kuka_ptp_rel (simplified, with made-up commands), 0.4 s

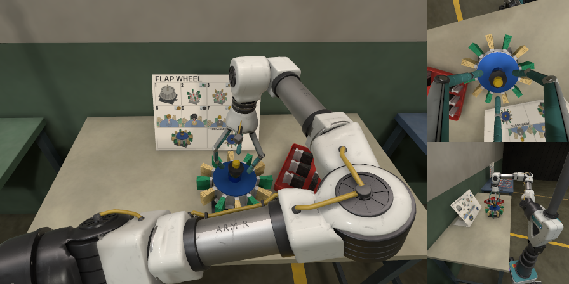R joints 54 123 -49 108 -68 89 144, 273 -555 178, 0 1 -100, 88 48 1, 78, tips 0 -46 199, 39 22 199, -39 22 199. Torso joints 292. Base. Camera -178 -308 752, 67 -26 -69, -35 -94 1

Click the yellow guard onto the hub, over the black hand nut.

PTP_REL {A1 -0.30, A2 0.26, A3 3.69, A4 -1.37, A5 1.31, A6 3.46, A7 -0.12}
GRIP(79.6)
SET_torso({t1 -1.0})
